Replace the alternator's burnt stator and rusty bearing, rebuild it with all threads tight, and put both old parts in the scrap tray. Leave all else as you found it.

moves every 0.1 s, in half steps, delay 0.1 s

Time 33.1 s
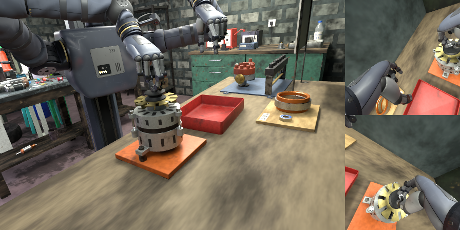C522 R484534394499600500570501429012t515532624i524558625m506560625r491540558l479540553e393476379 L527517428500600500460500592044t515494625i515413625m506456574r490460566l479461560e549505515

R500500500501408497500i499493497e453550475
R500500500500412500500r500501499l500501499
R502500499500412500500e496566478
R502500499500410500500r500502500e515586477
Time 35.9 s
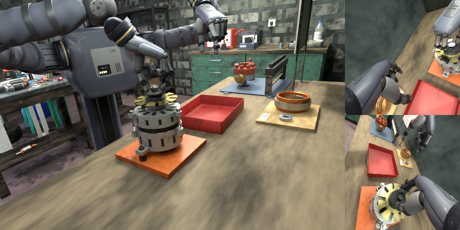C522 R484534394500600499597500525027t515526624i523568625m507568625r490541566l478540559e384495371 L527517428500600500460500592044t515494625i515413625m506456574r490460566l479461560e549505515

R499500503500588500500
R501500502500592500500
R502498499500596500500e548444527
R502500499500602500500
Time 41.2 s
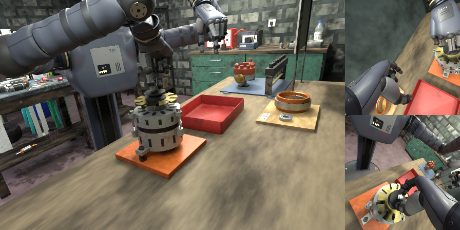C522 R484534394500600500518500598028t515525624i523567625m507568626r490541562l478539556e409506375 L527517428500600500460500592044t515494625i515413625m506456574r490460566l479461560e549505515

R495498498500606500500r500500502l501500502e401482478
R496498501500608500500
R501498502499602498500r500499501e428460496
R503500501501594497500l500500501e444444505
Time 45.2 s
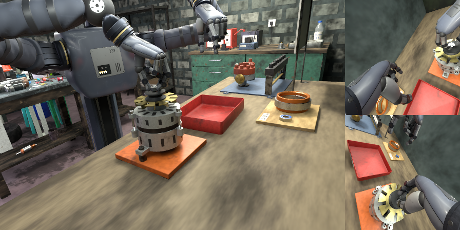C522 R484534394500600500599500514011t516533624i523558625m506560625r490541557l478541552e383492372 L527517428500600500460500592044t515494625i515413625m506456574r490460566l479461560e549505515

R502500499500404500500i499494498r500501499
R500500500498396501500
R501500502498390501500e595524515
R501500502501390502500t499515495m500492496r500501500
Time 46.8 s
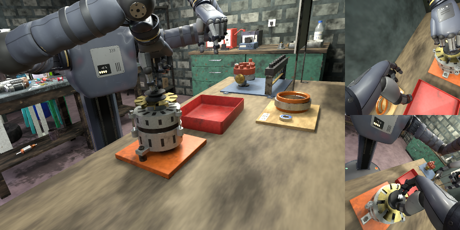C522 R484534394500600500515500599028t515525624i524568625m507568626r490541562l478540556e409504375 L527517428500600500460500592044t515494625i515413625m506456574r490460566l479461560e549505515

R497498499500602500500r500500502e409486478
R496498499500608500500r500500502l500500502
R499500503501604497500e420460495
R501500504501596497500l501500501e438440505
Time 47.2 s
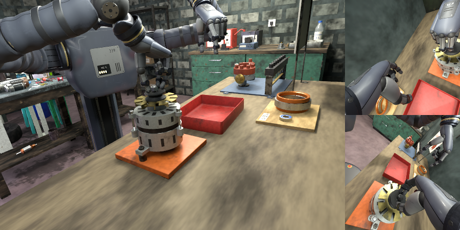C522 R484534393499600499574501567027t515526624i524568625m507568626r490541565l478540558e392501371 L526517428500600500460500592044t515494625i515413625m506456574r490460566l479461560e549505515

R501498502500590500500
R498498501500588500500
R498500501501588497500l500499501
R501498502501588497500e515440524
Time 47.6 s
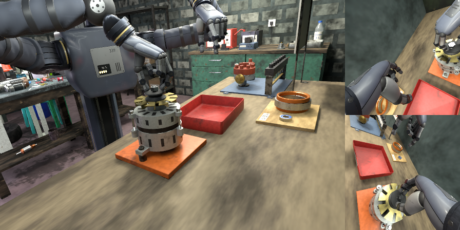C522 R484534394499600500600501504027t515526624i524568625m507568626r490541566l479540559e383488373 L527517428500600500460500592044t515494625i515413625m506456574r490460566l479461560e549505515

R503500501500590500500
R503500501501594502500
R502500499500602500500e571446538
R500500500500608500500
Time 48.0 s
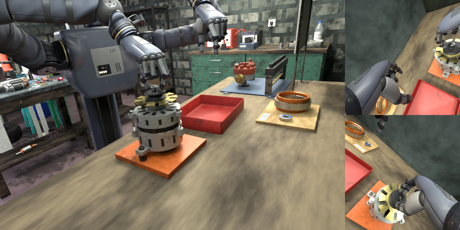C522 R484534394500600500580500441027t515526624i524568625m507568626r490541566l479539560e389477378 L527517428500600500460500592044t515494625i515413625m506456574r490460566l479461560e549505515

R500498500500610500500e593462551
R501500502501610502500
R501500502501610502500e592482554
R501500502501588502500e573486548
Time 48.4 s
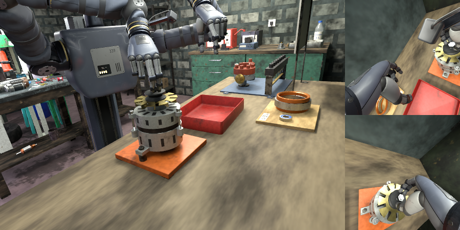C522 R484534394501600500512500401027t515526624i524568625m507568626r490541566l479539560e407468389 L527517428500600500460500592044t515494625i515413625m506456574r490460566l479461560e549505515

R501500502501546502500
hold
hold
R498500501500500500500
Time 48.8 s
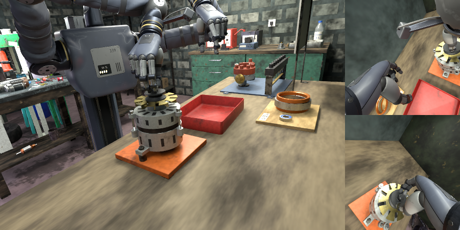C522 R484534394500600500471500404027t515526624i524568625m507568626r490541566l479539560e417467395 L527517428500600500460500592044t515494625i515413625m506456574r490460566l479461560e549505515

hold
hold
hold
Rt500504500i500498500m500496500
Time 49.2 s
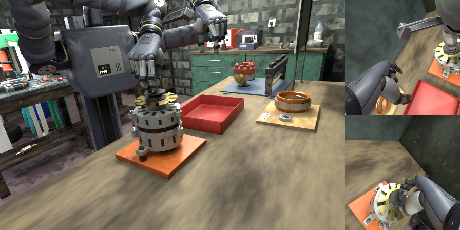C522 R484534394500600500471500404027t515526624i524568625m507568626r490541566l479539560e417467395 L527517428500600500460500592044t515494625i515413625m506456574r490460566l479461560e549505515

Rt500505500i500496500m500494500
Rt500505500m500494500
Rt500505500i500496500m500494500
Rt500504500i500496500m500499499
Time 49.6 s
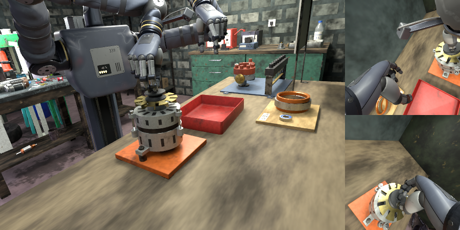C522 R484534394500600500471500404019t515530624i524564625m507563626r490541566l479539560e417467395 L527517428500600500460500592044t515494625i515413625m506456574r490460566l479461560e549505515

Rt500505500i500496500
Rt500500499i500496500
Rt500504498i500499499m499497499
Rt501510497i499497499m499493498r500500498l500501498
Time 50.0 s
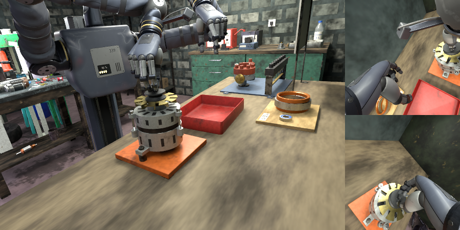C522 R484534394500600500471500404015t515532625i524561626m507563625r490541566l479539560e417467395 L527517428500600500460500592044t515494625i515413625m506456574r490460566l479461560e549505515

Rt501517495i498494498m499491497r500500497l501500497
R498500501500494500500t501518495i499493498m500491497l501501497
R497500499500458500500r500500497l501501497
R499500498500418500500t501516494r500500497e435498466
R497500499502398499500m500491496l500500498
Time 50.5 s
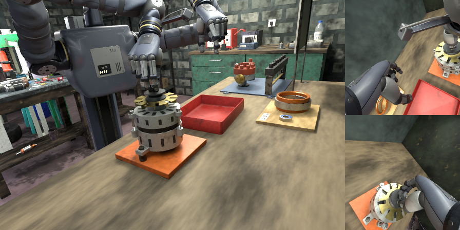C522 R484534394500600500484500401011t516535624i524560625m506562625r490541562l479540556e414467393 L527517428500600500460500592044t515494625i515413625m506456574r490460566l479461560e549505515

R497500499502392499500r499500497l500500498e407520449
R501500497500390500500
R502500499499392498500t499516495r500501497l500501498
R500500500501398497500e424550459
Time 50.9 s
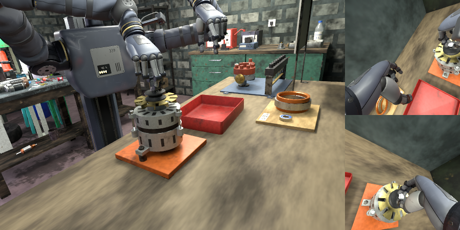C522 R484534394499600500560501420011t516534624i524560625m506561625r490541559l479540554e396471383 L527517428500600500460500592044t515494625i515413625m506456574r490460566l479461560e549505515

R500500500502406499500
R502500499500410500500r500501499l500501498
R502500499499412498500
R502500499499412498500e501586472
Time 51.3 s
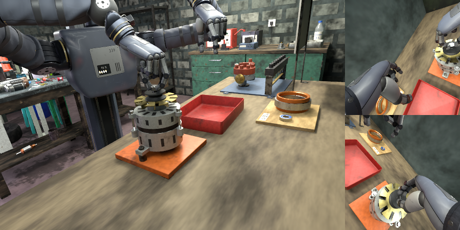C522 R484534394499600500598501480011t516534624i524559625m506561625r490542557l478541552e383482375 L526517428500600500460500592044t515494625i515413625m506456574r490460566l479461560e549505515

R502500499500412500500
R502500499500410500500
R503500501500404500500
R503500501501396502500
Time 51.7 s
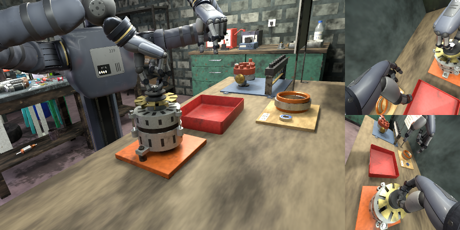C522 R484534393500600500590500545012t516534624i524559625m507561625r490542556l478542551e386498371 L527517428500600500460500592044t515494625i515413625m506456574r490460566l479461560e549505515

R503500501501392502500e590526514
R501500504500390500500t500516494m499492497r499501499
R502500506500418500500t500508498i499497499m500496499
R502500506499462503500t500499500i500501500m501500500r500499500
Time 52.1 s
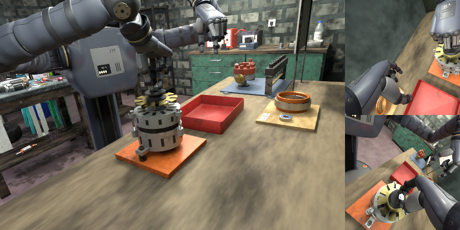C522 R484534393501600500531500595011t516534624i524559625m506561625r490543556l478542551e404504373 L527517428500600500460500592044t515494625i515413625m506456574r490460566l479461560e549505515

R499500504499490503500t499499500i500502500m500502500r501499501
Rt499498500i500503500m500504500
Rt499498500i500504500m500505500
Rt499495499i500505500m500505500r500499502l500499502
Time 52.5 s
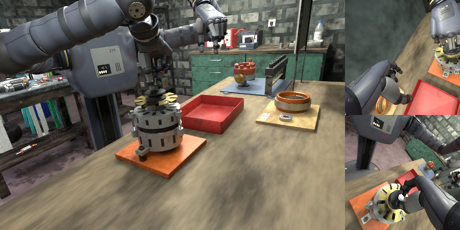C522 R484534394501600500515500599017t517530625i524561625m507563625r491542557l478542551e409504375 L527517428500600500460500592044t515494625i515413625m506456574r490460566l479461560e549505515

Rt498495499i500505500l500499503
Rt498496499r499499506l501498506
R500500500t499499500r499499504l500499504
Rl500500502
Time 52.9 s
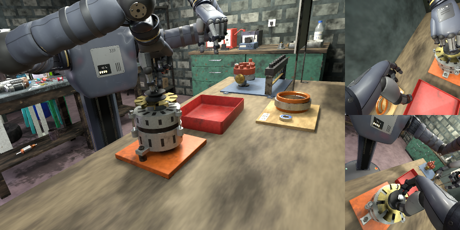C522 R484534394500600500515500599027t515525624i524567625m507568625r490541560l478540554e409504375 L527517428500600500460500592044t515494625i515413625m506456574r490460566l479461560e549505515

R500500500500528500500r500500502l500500502e473494491
R500500500500572500500
R497498499500600500500r500500502e405484477
R496498499499608498500r500500502l500500501
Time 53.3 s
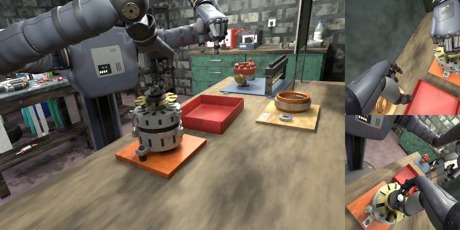C522 R485534394499600500539500592028t515525624i524568625m507568625r490540563l478540558e402504373 L527518428500600500460500592044t515494625i515413625m506456574r490460566l479461560e549505515

R498498501499604498500r500500502
R501498502501596497500l501500501e437448503
R501498502502592499500
R499498503500588500500
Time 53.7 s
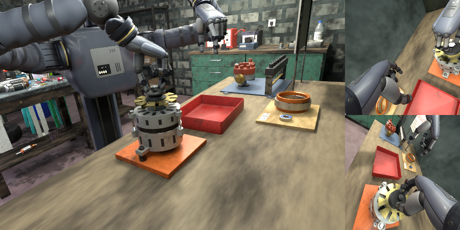C522 R484534394500600500592500538028t515525624i524568625m507568625r490540566l478540559e385496371 L527517428500600500460500592044t515494625i515413625m506456574r490460566l479461560e549505515

R501500502500586500500l500499501e497436520
R501500502500588500500
R500500500500590500500
R503500501500594500500
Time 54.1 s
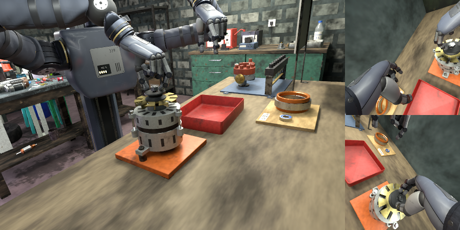C522 R484534394499600500596501473028t515525624i524568625m507568625r490540566l479539560e384482375 L527517428500600500460500592044t515494625i515413625m506456574r490460566l479461560e549505515

R502498499500602500500e569446539
R500498500500608500500
R501498502500610500500e592460550
R501500502500610500500
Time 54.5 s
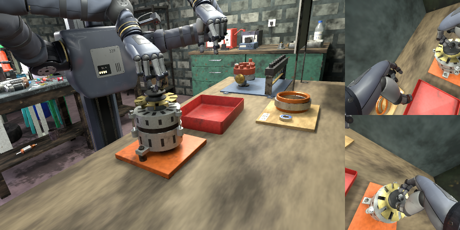C522 R484534394500600500552500415028t515525624i524568625m507568625r490540566l479539560e397472383 L527517428500600500460500592044t515494625i515413625m506456574r490460566l479461560e549505515

R500502500501610502500e592484554
R501502502501592502500e575488549
R501500502500550500500
hold
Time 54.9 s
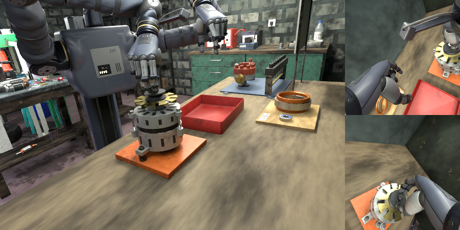C522 R484534394500600500478500402028t515525624i524568625m507568625r490540566l479539560e415467394 L527517428500600500460500592044t515494625i515413625m506456574r490460566l479461560e549505515

R496500501501502502500
R498500501t500505500i500497500m500495500
hold
Ri500497500m500495500
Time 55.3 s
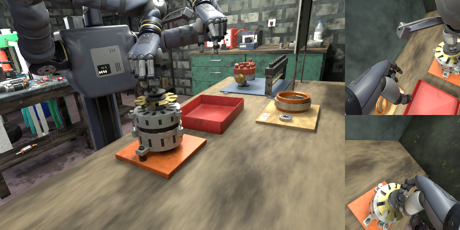C522 R484534394500600500471500404026t515526624i524567625m507567625r490540566l479539560e417467395 L527517428500600500460500592044t515494625i515413625m506456574r490460566l479461560e549505515

Rt500504500i500497500m500495500
Rt500504500i500497500m500499500
Rt500504500i500496500
Rt500499500
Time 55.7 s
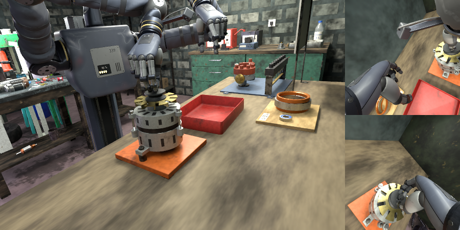C522 R484534394500600500471500404016t515531624i524563625m507562626r490540566l479539560e417467395 L527517428500600500460500592044t515494625i515413625m506456574r490460566l479461560e549505515

Ri500496501
Rt500505499i499499500m500497499
Rt501513497i499496499m499494498r500500498l501501498
Rt501515496i499496498m499493498r500500497
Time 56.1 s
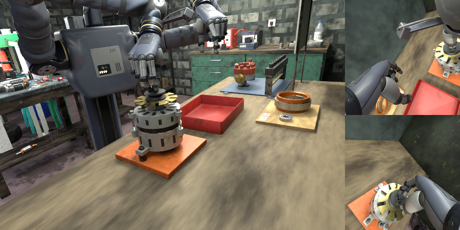C522 R484534394500600500471500404015t515531624i524560626m507562625r490540566l479539560e417467395 L527517428500600500460500592044t515494625i515413625m506456574r490460566l479461560e549505515

Rt501512497r500500497l501500497
R498500501500482500500t501512496i499494498m500492497r500500497l500500497
R497500499500442500500r500500497
R499498498502406499500t500513496r500500497l500500498e424500461
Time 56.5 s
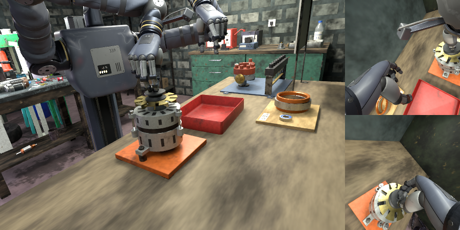C522 R484534394500600500477500403012t516534624i524560625m506562626r490540562l479539556e416467394 L527517428500600500460500592044t515494625i515413625m506456574r490460566l479461560e549505515

R499498498502394499500r500500497l501501498
R500500500499392498500t500515495m500492497l501501498e408524450
R500500500499392498500t500517495i498494498r500501497l500501498
R500498500500394500500t500517494m500491496l500500498
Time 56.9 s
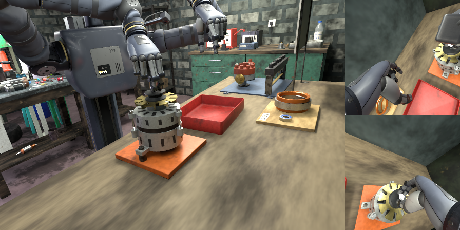C522 R484534394500600500549500413012t516533624i524559625m506561625r490540559l479540554e399469385 L527517428500600500460500592044t515494625i515413625m506456574r490460566l479461560e549505515

R500500500500402500500l500501498e433552462
R500500500500408500500i499493497r500501499l500501499
R502500499502410499500
R502500499501412497500e488574472
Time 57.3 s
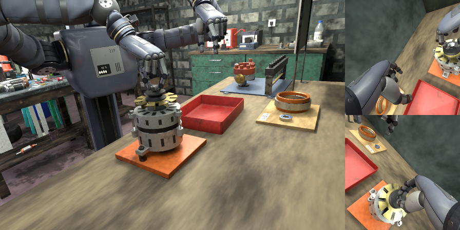C522 R484534394499600500595501470011t516534624i523559625m507561625r490541557l479541551e384480376 L527517428500600500460500592044t515494625i515413625m506456574r490460566l479461560e549505515

R502498499499412498500t499517494i499494498r499501499e508586474
R500500500500410500500
R503500501500408500500
R503500501498402501500
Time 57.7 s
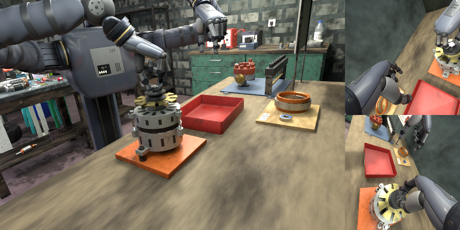C522 R484534394500600500594500535012t516533624i524559625m507561625r490542556l478542551e385497371 L527517428500600500460500592044t515494625i515413625m506456574r490460566l479461560e549505515

R501500502498394501500e582528509
R501500502501390502500
R501500504501396502500t499513496i499496499m499493497r500501500
R501500504501434502500t500504499i500499500m500498499r500501500e565498521
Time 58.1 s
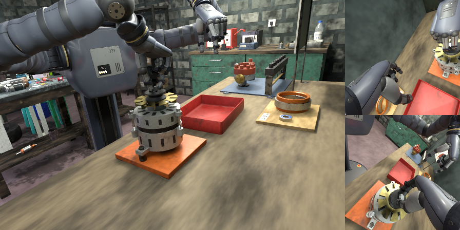C522 R484534393501600500543500590012t516534624i524559625m507561625r490542556l478542551e401504372 L527517428500600500460500592044t515494625i515413625m506456574r490460566l479461560e549505515

Rt500499500i500501500m500501500r500499500
R499500504498494501500t499498500i500502500m500503500r500499500
Rt499498500i500503500m500504500
Rt499497500i500504500m500505500
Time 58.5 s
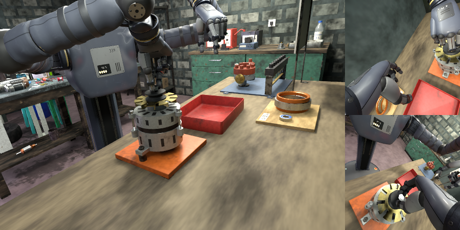C522 R484534394501600501515499599016t516531625i524560625m506562625r490542556l478542551e408504375 L527517428500600500460500592044t515494625i515413625m506456574r490460566l479461560e549505515

Rt499495499i500505500m500504500r500500503l500499501
Rt499495499i500504500m500503500r500499504l501498505
Rt499497499i500503500r500499507l500499504
Rt499500500l500499502
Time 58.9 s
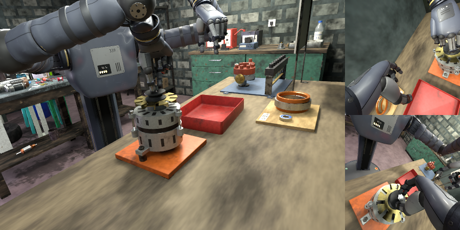C522 R484534394500600500514499599026t516526624i524566625m506567625r490541559l478540553e409504375 L527517428500600500460500592044t515494625i515413625m506456574r490460566l479461560e549505515

R500500500500508500500r500500504l500500502
R500500500498546501500r500500502
R499500498498588501500r500500502
R497498499500606500500l500500502e405482479
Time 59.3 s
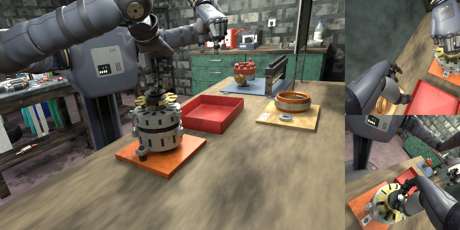C522 R484534394500600499529501596027t515525624i524567625m506568625r490541565l478540557e405504374 L527518428500600500460500592044t515494625i515413625m506456574r490460566l479461560e549505515

R496498501501608497500
R499498503501602497500e425456497
R501498504501594497500l501500501e443440508
R501498502502590499500
